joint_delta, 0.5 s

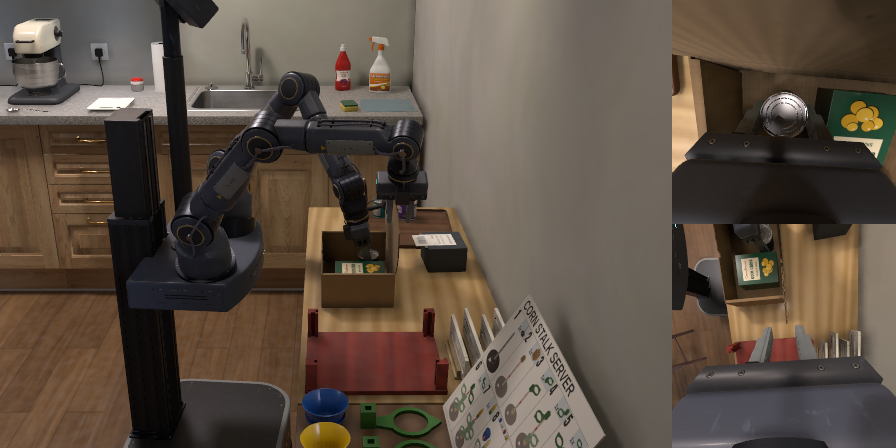R joints 6 36 -5 47 4 99 -103, 559 -290 288, -3 37 -93, 100 8 0, 32. L joints -33 49 -4 98 -41 37 67, 486 -10 43, 26 2 -97, 8 -100 0, 58. Torso joints 477. Base. Camera 527 -1899 938, -6 92 -39, 100 7 0

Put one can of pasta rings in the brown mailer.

L500501500500500500500512 B500500500
